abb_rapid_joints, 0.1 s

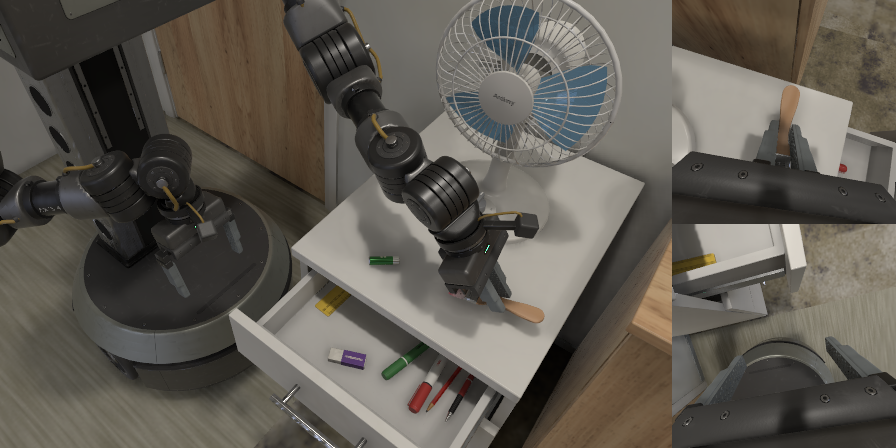R joints -7 8 -33 123 -15 -103 48, 326 -114 572, 21 0 -98, 0 -100 0, 110. L joints 48 -9 -37 47 16 -70 25, 747 86 644, 52 18 -83, 14 -98 -13, 16. Torso joints 578. Camera 824 -400 1272, -42 53 -74, 78 63 1
T_ROB_R: MoveAbsJ [-6.8,8.3,-32.9,123.0,-14.9,-103.2,48.4], vmax, fine, tool0;
T_ROB_R: g_MoveTo 110.0;
T_ROB_L: MoveAbsJ [47.8,-8.6,-37.0,46.6,16.2,-69.8,25.4], vmax, fine, tool0;
T_ROB_L: g_MoveTo 16.5;
Set_torso [578.5];

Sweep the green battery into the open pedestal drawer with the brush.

T_ROB_R: MoveAbsJ [-6.7,8.3,-33.0,123.0,-15.0,-103.3,48.5], vmax, fine, tool0;
T_ROB_L: MoveAbsJ [45.1,-3.0,-54.7,59.9,31.4,-80.6,29.3], vmax, fine, tool0;
T_ROB_L: g_MoveTo 0.3;
